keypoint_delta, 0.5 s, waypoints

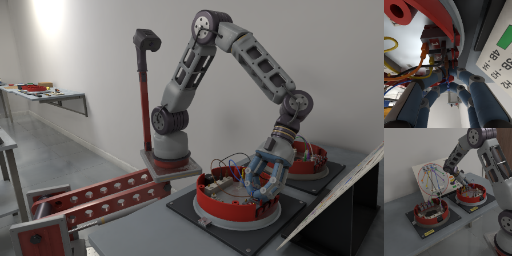R 161 335 573, -47 78 -41, 65 -1 -76, 0, tips 18 -7 147, 18 7 148, -18 8 147, -18 -7 147. Base. Camera 414, -1 27 96, 100 2 0

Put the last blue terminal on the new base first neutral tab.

R494503505510501489511499490t500543464i500444442m500445444r500554445 B500500500
